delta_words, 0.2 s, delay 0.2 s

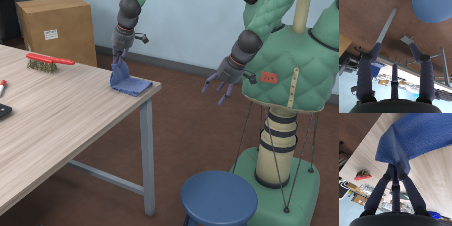R -211 563 1361, -29 94 19, 79 34 -51, 9. L 161 610 1171, -40 89 22, 43 39 -81, 71. Camera 1417, 0 51 86, 100 0 0

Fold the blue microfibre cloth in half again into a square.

R right 58 down 17 near 39 tipaway 9 tipleft 14 close 4 L right 1
